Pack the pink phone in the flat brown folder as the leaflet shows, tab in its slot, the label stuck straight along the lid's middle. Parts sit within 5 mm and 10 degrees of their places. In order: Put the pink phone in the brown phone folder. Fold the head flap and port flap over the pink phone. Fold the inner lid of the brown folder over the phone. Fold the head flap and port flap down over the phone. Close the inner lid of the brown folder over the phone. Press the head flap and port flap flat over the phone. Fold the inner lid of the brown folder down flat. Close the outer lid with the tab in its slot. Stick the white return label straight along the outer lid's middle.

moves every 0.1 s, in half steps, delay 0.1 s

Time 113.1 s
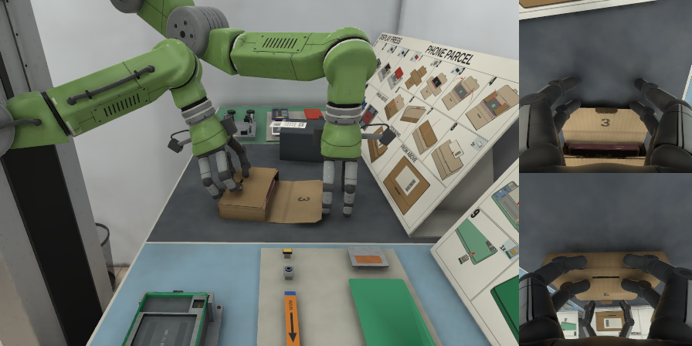C525 R487579404539592492518500598043t518471630i518529631m482529630r482471630e400533365 L535580395500600500482500402076t519546647i518454646m482454646r482546646e469509435

L492492502502498512500
L490490503501498515500
L488484502503500519500m500499500
L481482503503500519500
Ri500500499 L473484505502498517500r500501501
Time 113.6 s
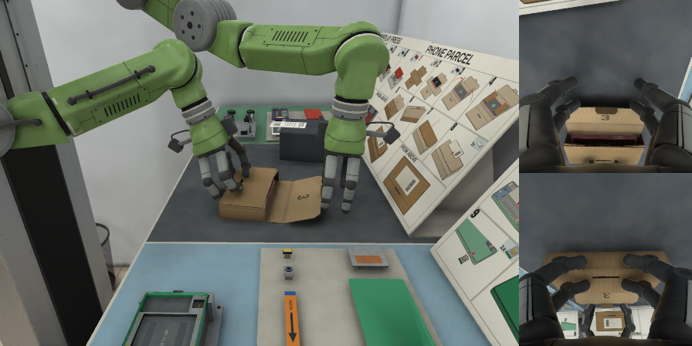C525 R487579404539592492518500598043t518471630i518529631m482529630r482471630e400533365 L534578396491600502482500402076t519546647i518454646m482454646r482546646e474504433

L465490507503498514500m500499501
L456498508
Rt501500501m500504503 L450506509500500504500
Rr500498502 L446512509499500507500
L451506511500500509500m500502500
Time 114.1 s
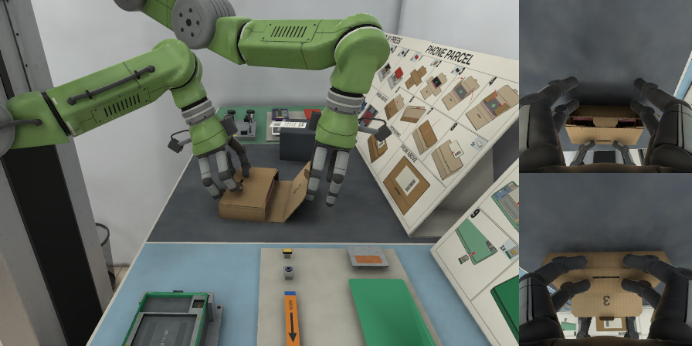C525 R487579404539592493518500598043t518471630i518529630m482529630r482471631e400533365 L526575397482598504482500402076t519546647i518454646m482452647r482547647e472505434

R498506501501500502500 L459494509503498514500r500499499
Rt499500499m500504502 L467486507502498517500m500502500
L479488503502498512500
Lm500502500
hold
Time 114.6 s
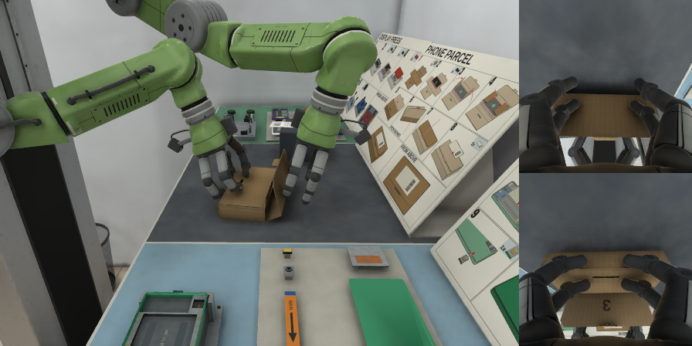C525 R487579404539592493518500598043t518471630i518529630m482529631r482471631e400533365 L517574399472596505482500402076t519546647i518454646m482452647r482546646e469506435

Lm500503500
hold
Rt500501501m500505502 L494498501499500503500
L488496502500500509500
Rt501501501 L481494503501498515500m500504500
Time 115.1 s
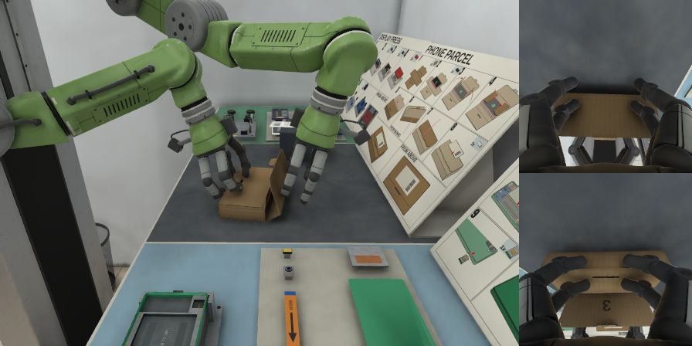C525 R487579404539592493518500598043t518471630i518529630m482529631r482471631e400533365 L517574399471596506482500402076t519546647i518454646m482453647r482546646e469505435

L479496503503498519500
R496506500499500494500 L477500503504498520500
R493502499496500480500 L473502505503498521500
R489498501493500465500t499499499r500498501 L472504506503498521500m500504500
R485494501491500455500m500503501 L473502505502498517500
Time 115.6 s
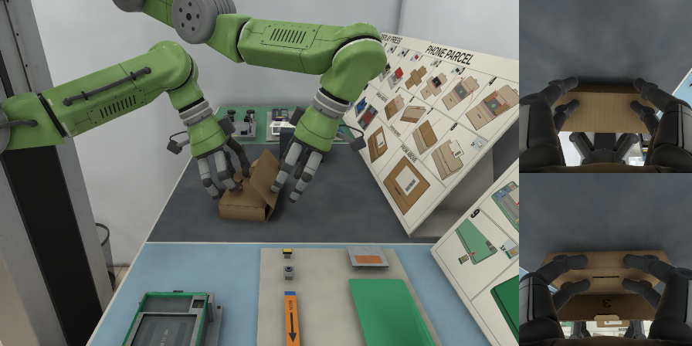C525 R487579404545589491518500598042t519472631i518529630m482530631r482471631e398533364 L512573400457590508482500402076t519546647i518454646m482453646r482546646e474501433

R483492502492498452500r500500499 L479502503
R486494503493498454500i500500501m500499499r500501499 L483502502500500496500
R491494505496498463500t500501500m500501500r500498500 L486504503498500488500
Rt500503500i500496500m500495499r500502499 L487506505498500488500r500500501
Rt500505499i500493498m500492498r500506498 L490506503498500492500
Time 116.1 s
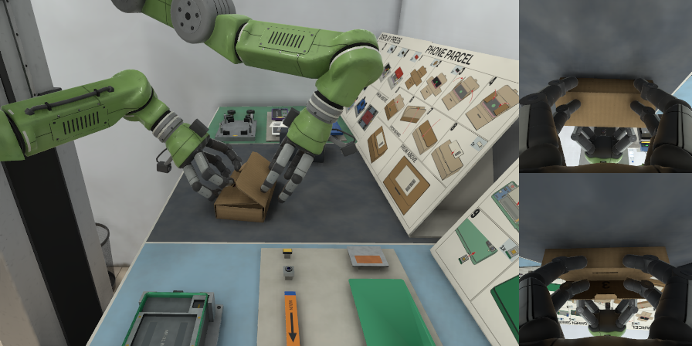C525 R485577404574566486518500598042t518471630i518529630m482532632r482470631e391532352 L508573400454588509482500402076t519546647i518454646m482455646r482546646e472502434

Ri500493498m500492497r500507497 Lm500501500
Rt500502499i500497499
Rt500496501i500506502m500503501r500497501
Rt500495501m500504501 Lm500500501
Rt501494502 L496504502500500496500
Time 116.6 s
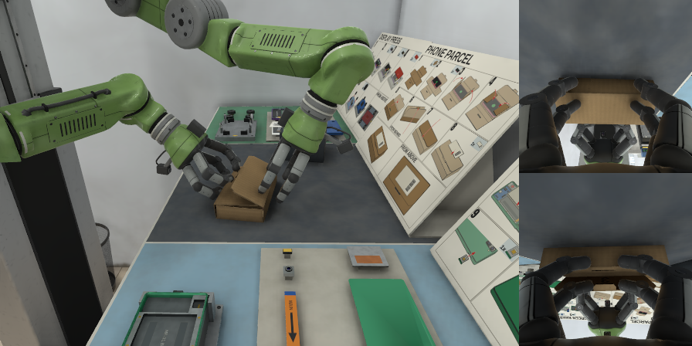C525 R485577404575565486518500598033t518475629i518523629m482525629r482475629e391532352 L507574400456590508482500402076t519546647i518454646m482455646r482546647e469504435

L495504503500500491500m500500501
Ri500503501 L495506503498500488500m500499501
L493506504498500488500
L493508504499500489500
Rt499501500 L495508503
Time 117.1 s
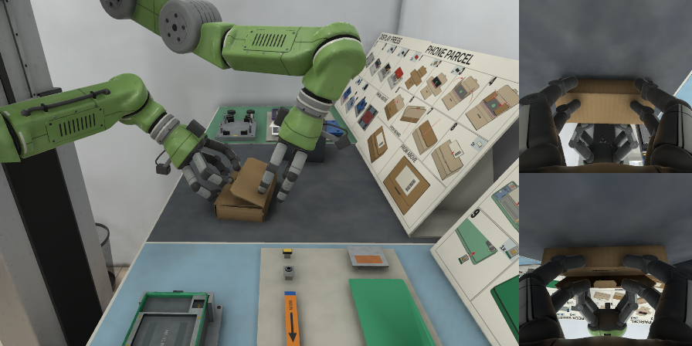C525 R485577404575565487518500598044t519469631i518529630m482529630r482471630e391532352 L507574400462592507483500402076t519546647i518454646m482455647r482546647e465506436

Lm500498500
Rt500502499 Lr500501500
hold
Ri500501500
L497508504500500496500
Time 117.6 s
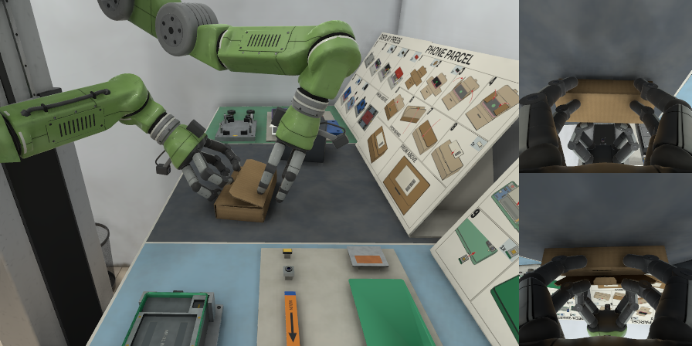C525 R485577404575565487518500598043t519471630i518530631m482529630r482471630e391532352 L506574400464593506483500402076t519546647i518454646m482454646r482546646e464507437

R498498501 L499508503499500494500m500498501
L499508503498500492500
L499508503498500492500
Ri500499500 L497508504m500498501
Lr500502501
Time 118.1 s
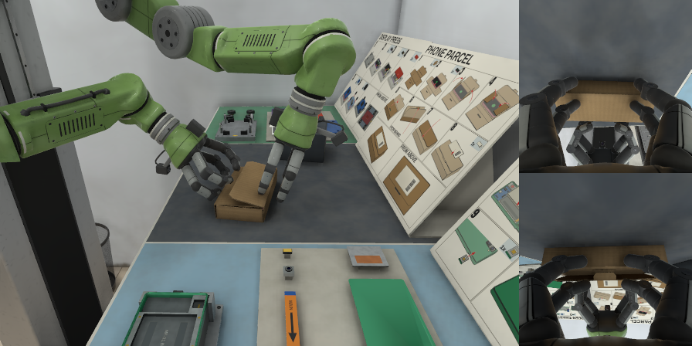C525 R485577404575565487518500598043t519471630i518530631m482529630r482471630e391532352 L507574400468595506483500401076t519546647i518454646m482454646r482546646e462509438

Lm500497501
hold
hold
L497508504500502496500
L497508504499502494500m500497500r500503500
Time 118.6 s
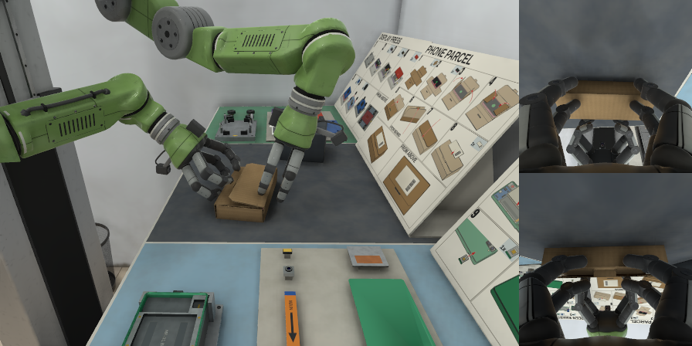C525 R485577404575565487518500598043t519471630i518529631m482529630r482471630e391532352 L507574400468595505483500401076t519546647i518454646m482454647r482546647e462509438

L497508504499500494500
L497508504500500496500m500497500
Lr500503500
hold
Lm500496500
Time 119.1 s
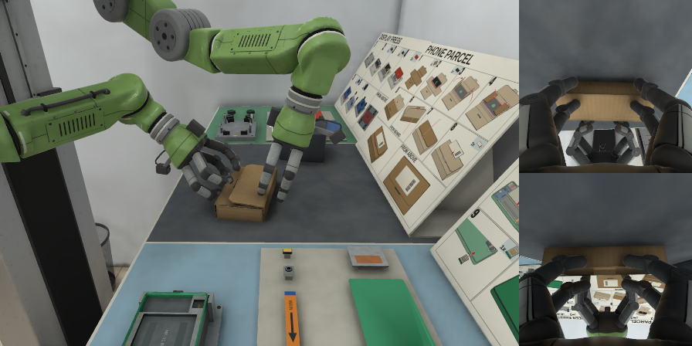C525 R485577404575565487518500598043t519471630i518529631m482529630r482471630e391532352 L506574400471596505483500402076t519546647i518454646m482454647r482546647e460510439

L497508504500500496500
R500500500 L495508503500500491500
L493510504498500488500
R501500502 L493510504499500485500
L493510504498500483500
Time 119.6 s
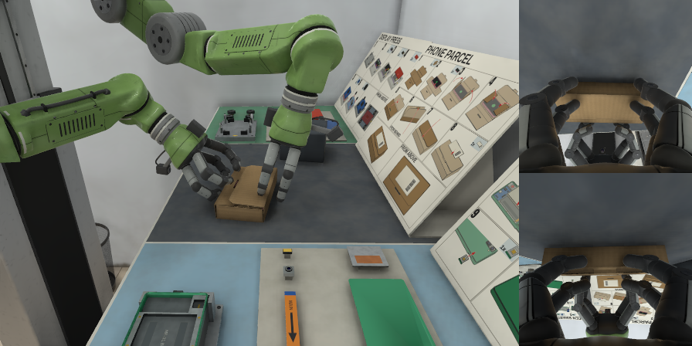C525 R485577404575565487518500598043t519471630i518529631m482529630r482471630e391532352 L506574400478597504483500402076t519546647i518454646m482454646r482546646e456512440

L493512504499500485500r500504500
L496512505499500489500m500497501
hold
Lr500504501
hold
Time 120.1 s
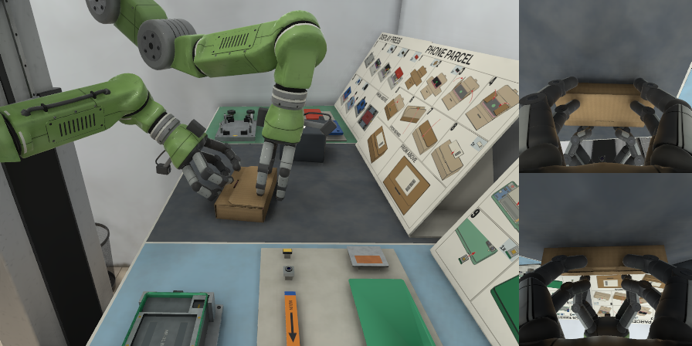C525 R485577404575565487518500598042t519471630i518529631m482529630r482471630e391532352 L506573400485599503483500402076t519546647i518454646m482454646r482546646e452514442

L497514504
hold
R502500499
Lm500496502
Lr500505501
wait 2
L496516505498500496500m500496501
L496516505499500494500
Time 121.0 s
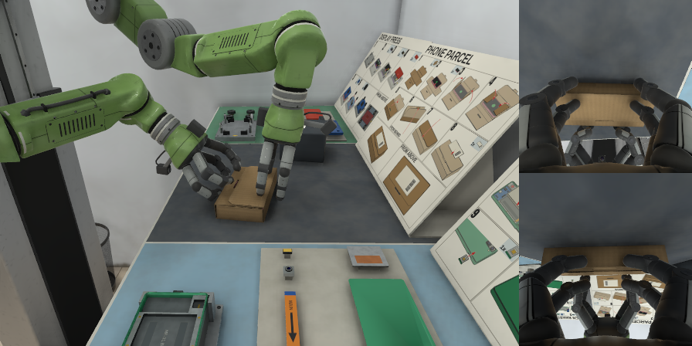C525 R485577404575565487518500598043t519471630i518529630m482529630r482471630e391532352 L506573400485599503483500402076t519546647i518454646m482454647r482546647e452514442

L496518505499500494500
L494520506499500494500
hold
L496520505m500496500
Ri500499500
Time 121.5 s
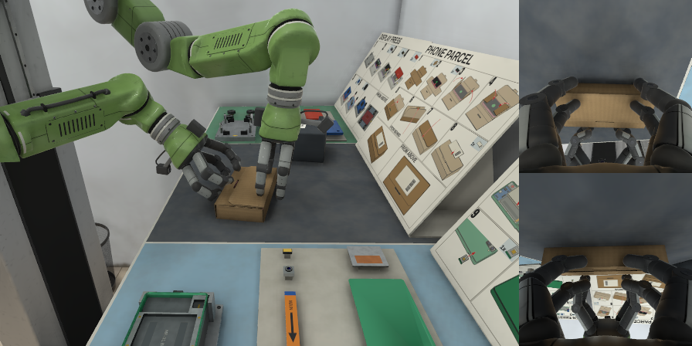C525 R485577404575565487518500598043t519471630i518529631m482529630r482471630e391532352 L506573400489599502483500402076t519546647i518454646m482454647r482546647e450515443

Lr500506501
L496518505
L496512505m500496501
L497504504501500502500
R500500500 L498496501
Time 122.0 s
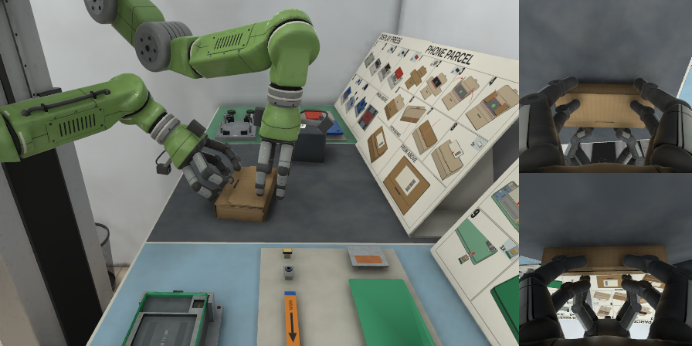C525 R485577404575565487518500598042t519471630i518529630m482529630r482471630e391532352 L506573400489599502483500402076t519546647i518454646m482454647r482546647e450516443

R496498502i500500501 L500488500502500504500
R488496502 L504474500500500504500m500499500r500501500
R480492504499500503500 L504464500501500506500m500502499r500496499
R483494502 L503472501m500503499
L500488500r500496499
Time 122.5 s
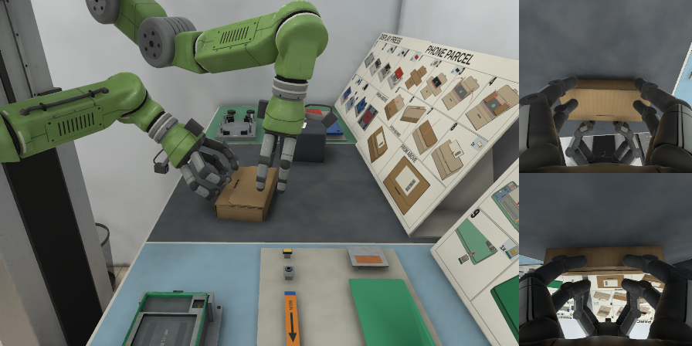C525 R483576405574566487518500598042t519471630i518529631m482529630r482471630e391531351 L506568400484599503483500402076t519546647i518454646m482452647r482549647e453512442

hold
hold
B499500500
B491500500
B476500501
L492496502500500500500 B460500501
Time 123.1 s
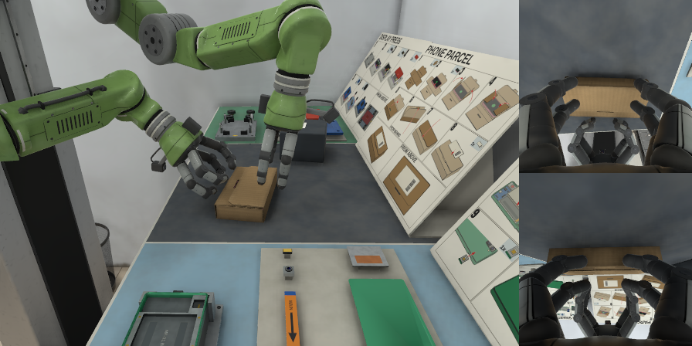C525 R481576405574566486518500598042t519471630i518529631m482529630r482471630e387531352 L505568401483599503483500402076t519546647i518454646m482453646r482546646e449512443

L486492503 B448500501
B444500501
B447500501
B459500501
B475500500
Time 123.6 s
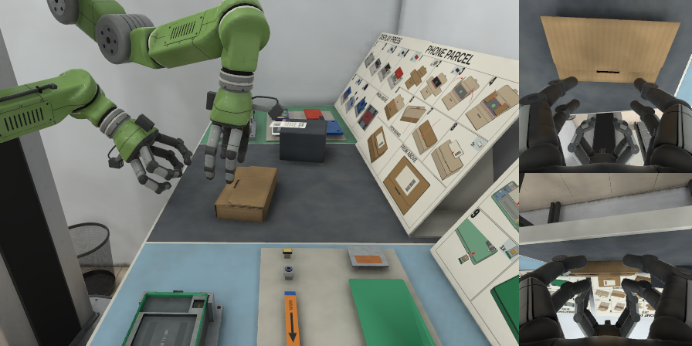C525 R456575410575565487517500599042t519471630i518529631m482529630r482471630e366531355 L480567406484599503483500401076t519546647i518454646m482453646r482546646e428512447

hold
hold
hold
hold
hold
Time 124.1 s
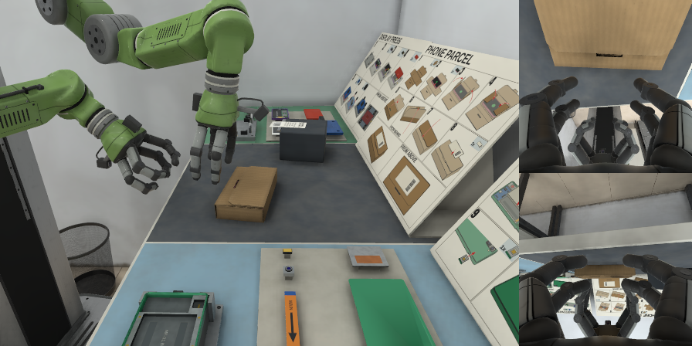C525 R452576411574566487517500598042t519471630i518529631m482529630r482471630e360531357 L477568406483598503483500401076t519546647i518454646m482453646r482546646e423511448

hold
hold
hold
hold
hold
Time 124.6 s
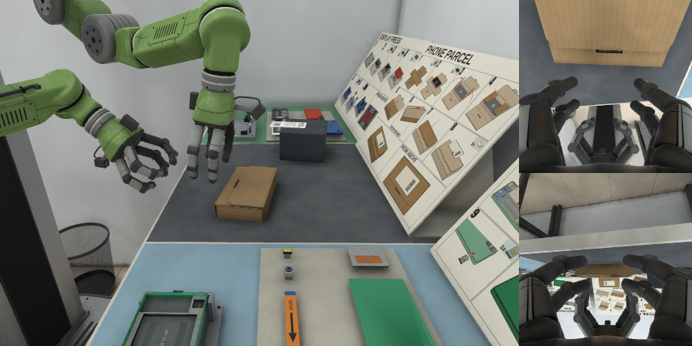C525 R451576411574566487517500598042t519471630i518529631m482529630r482471630e360531357 L475567407484599503483500401076t519546647i518454646m482453646r482546646e422512448

hold
Lt500504501i500496501m500497501r500503501
Lt500512502i500488502m500488502r500512502
Lt500520501i500479501m500479501r500521501
Lt500522499i500477499m500477499r500523499
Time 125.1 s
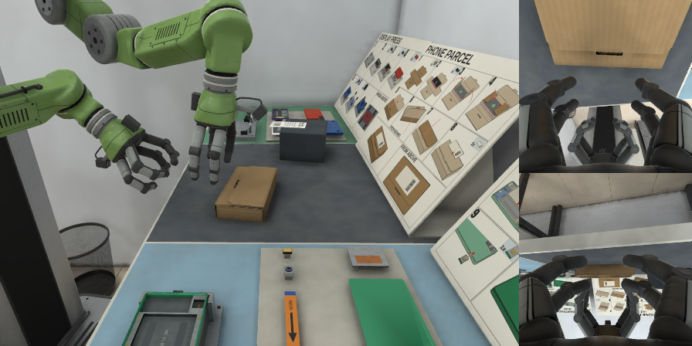C525 R451576411574566487517500598042t519471630i518529631m482529630r482471630e360531357 L475567407483599503483500401085t519551648i518450648m482449647r482550647e422512448

Li500483498
Lt500508499
Lt500504499
Lt500501500
R497496499 L499496503499498498500t500496500i500502500m500502500r500498500
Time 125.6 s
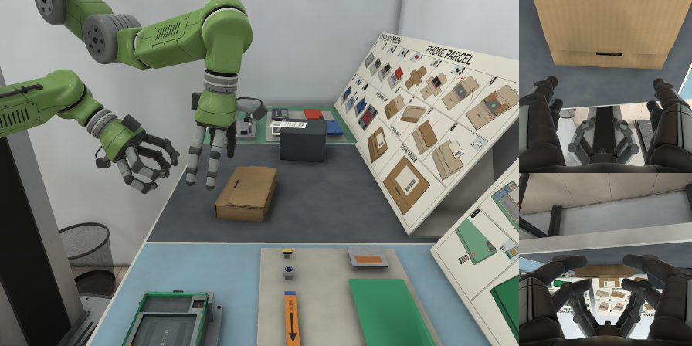C525 R451576411574566487517500598042t519471630i518529631m482529630r482471630e360531357 L476568407483599503483500401126t519574647i518426647m482427647r482573647e422512448

R496482493501500506500 L505472518499484489500t500487500i500508500m500508500r500492500
R493466488502500512500 L513448536500468479500i500512500m500512500r500488500
R491454484502500517500 L521442550498456476500t500490500i500511500m500511500r500489500
R490452482502500517500 L523456558497452479500t500494500i500511500m500511500r500489500
R494454481503502519500 L525472564496450484500t500495500i500511500m500511500r500489500
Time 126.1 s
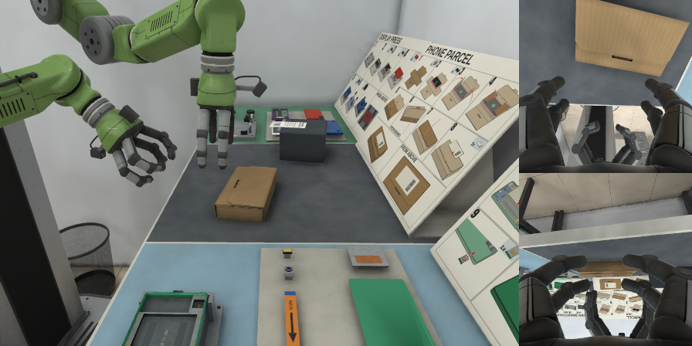C525 R450569408568572488517500599042t519471630i518529631m482529630r482471630e358530357 L479559414496600499506499400105t519560647i518439647m482439647r482561647e416513454

R495456482502502517500 L529484566495450487500t500496500i500511500m500511500r500489500
R496470489501502511500 L530490568494450489500t500495500i500511500m500511500r500489500
R498488496500500504500 L530488568493450488500t500493500i500511500m500511500r500489500
L527488567495448487500t500492500i500511500m500511500r500489500
L525488566495450487500t500492500i500512500m500511500r500488500
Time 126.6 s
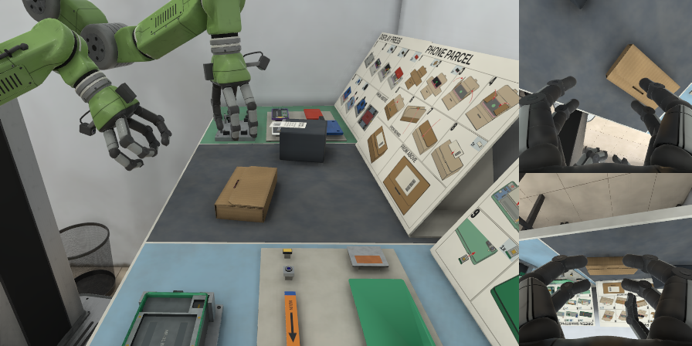C525 R449562405561579489517500598042t519471630i518529631m482529630r482471630e358530359 L487555429508600495545492411083t519553647i518454647m482454647r482546647e414516460

L527490567492450486500t500492500i500512500m500512500r500488500
L528494569491452484500t500491500i500512500m500512500r500488500
L528498569489454483500t500491500i500512500m500512500r500488500
L529502571485456481500t500489500i500512500m500513500r500488500
R497498499 L529506571481456478500t500488500i500506500m500506500r500494500
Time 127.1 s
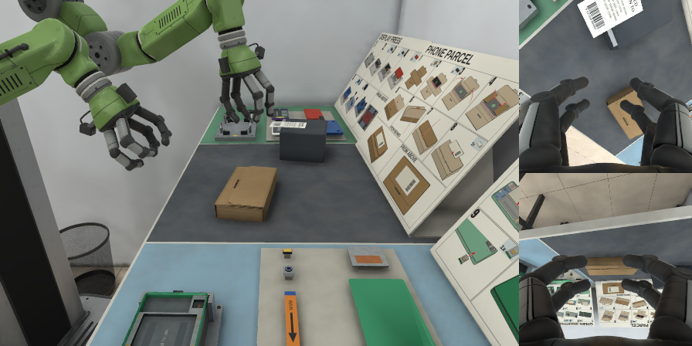C525 R449562405561579489517500598042t519471630i518529631m482529630r482471630e358530359 L495553446523597494576478439053t519539647i518471647m482471647r482529647e411521465

L528508572479458475500t500487500i500506500m500506500r500495500
L528508572478458473500t500488500
L527508570479460475500t500494498i500512497m500512497r500488497
L518506545488474482500t500498500i500501500m500501500r500499500
L506502519t500498500i500499500m500499500
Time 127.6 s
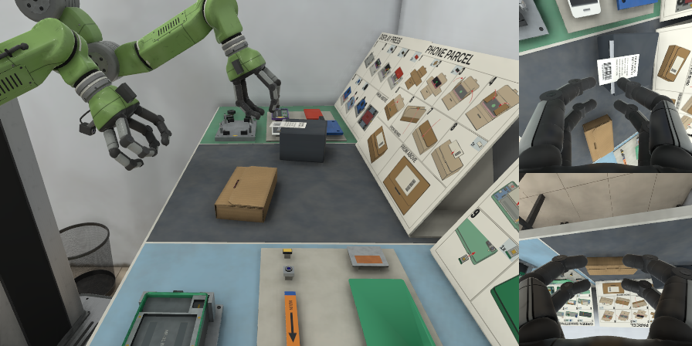C525 R449562405561579489517500598042t519471630i518529631m482529630r482471630e358530359 L504555466547588489585452480022t519522646i518483646m482484646r482517646e402527471

Lr500504501
hold
L498498496500500500500
hold
hold
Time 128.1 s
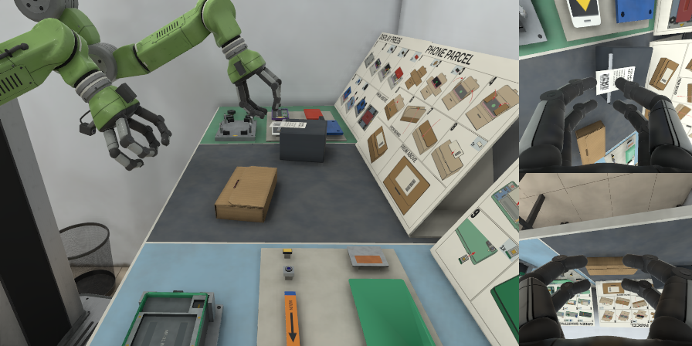C525 R449562405561579489517500598042t519471630i518529631m482529630r482471630e358530359 L505555466549587489585450482024t519520647i518480647m482480647r482520647e402528471

R497498499 L498498501
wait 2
R497500499
hold
L498510501
L498532501
L501546502
